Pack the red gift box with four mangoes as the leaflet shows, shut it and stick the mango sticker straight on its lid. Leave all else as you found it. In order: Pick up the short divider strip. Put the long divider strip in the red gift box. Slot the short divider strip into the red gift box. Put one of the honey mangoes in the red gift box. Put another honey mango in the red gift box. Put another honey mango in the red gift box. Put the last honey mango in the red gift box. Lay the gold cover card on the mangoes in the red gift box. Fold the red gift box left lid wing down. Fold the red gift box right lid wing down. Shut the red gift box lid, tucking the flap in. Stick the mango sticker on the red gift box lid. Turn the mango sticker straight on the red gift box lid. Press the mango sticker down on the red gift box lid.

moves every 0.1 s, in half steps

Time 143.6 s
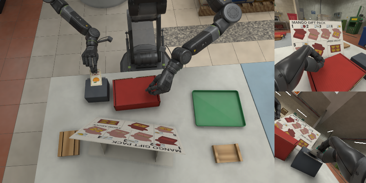C566 R437694367505557418504418443000t515544623i523555625m507556625r490541561l479540555e379653465 L508690336432572487507524597000t516458624i524450626m505451625r490459560l478460554e605654414

R503442503t501511496m499494497r499501498
R506438502t501512495i499493497m499493496l500500499
R511436500t501513494i499492497m500492496r500501498l500500499
R526444493t501514494l500500498
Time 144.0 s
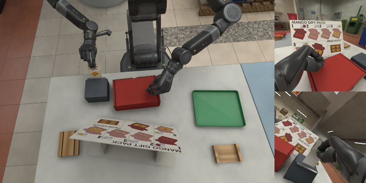C566 R438682367505557418504418443000t515545623i524555625m506556625r490542559l478541554e377644464 L508690336432572487507524597000t516458624i524450626m505451625r490459560l478460554e605654414

R547454481t502515494i498491497r500501498
R570472466t502516493m499491496l500501499e528570466 Lt500497500i499502499m501500500
R588486454500498500500
R602494444500496500500t502518492i498490496m499490495r500500499l500501499
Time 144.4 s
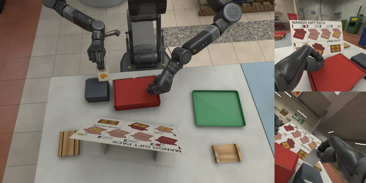C566 R453677359505557418504418443000t516545623i524555625m507555625r490543557l478542552e382657457 L508690336432572487507524597000t516458624i523449626m506451625r490459560l478460554e605654414

R607498442 L502500501t499498499i500502499
R607498442500496500500e584582423 Lr500500501
R606498443e587562421 Ll500500501
R603500447500496500500e587548426
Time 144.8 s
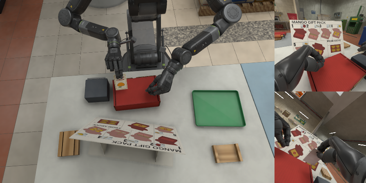C566 R476677347507557418506418443000t516545623i525554625m507555625r490543557l478542551e400675442 L508690336432572487507524597000t516458624i524449625m506451625r490459561l478460555e604654414

R598502449e586540434
R577506458501498498500e574528451 Ll501500500
R556508470e555518467
R532508484
